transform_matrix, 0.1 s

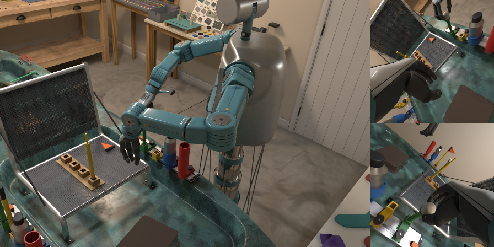R 422 97 173, -1 2 -100, 55 84 1, 33, tips 16 22 125, 24 71 126, 5 70 126. L 364 459 245, -24 20 -95, -73 61 31, 28, tips 16 -27 123, 24 -70 125, 6 -69 124. Base. Camera 68 1393 1066, 10 -83 -55, -98 -17 6
right matrix: -0.837 0.547 -0.009 0.422 0.547 0.837 0.023 0.097 0.020 0.014 -1.000 0.173; gripper: 0.033; thumb: 0.016 0.022 0.125; index: 0.024 0.071 0.126; middle: 0.005 0.070 0.126
left matrix: -0.640 -0.731 -0.237 0.364 -0.768 0.608 0.200 0.459 -0.002 0.310 -0.951 0.245; gripper: 0.028; thumb: 0.016 -0.027 0.123; index: 0.024 -0.070 0.125; middle: 0.006 -0.069 0.124
base: 0.000 0.000 0.000

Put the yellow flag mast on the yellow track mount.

right matrix: -0.837 0.547 -0.009 0.422 0.547 0.837 0.023 0.097 0.020 0.014 -1.000 0.172; gripper: 0.044; thumb: 0.016 0.017 0.125; index: 0.024 0.076 0.126; middle: 0.006 0.076 0.125
left gripper: 0.034; thumb: 0.015 -0.022 0.124; index: 0.024 -0.072 0.125; middle: 0.006 -0.071 0.125
